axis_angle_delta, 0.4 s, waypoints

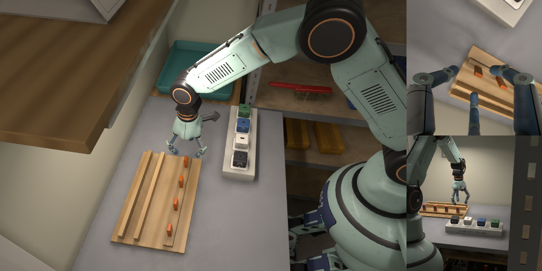R 523 -82 913, 2 -1 -100, 0 100 -1, 66, tips 0 -41 146, 36 20 146, -36 21 147. Base. Camera 398 439 1597, 9 -64 -76, -99 -17 2

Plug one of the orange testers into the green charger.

position: 0.3 0.6 -1.3; rotation: 0.94 0.21 0.26 0.4; gripper: 6.6; thumb: 0.0 0.0 0.0; index: 0.0 0.0 0.0; middle: 0.0 0.0 0.0
base: 0.0 0.0 0.0
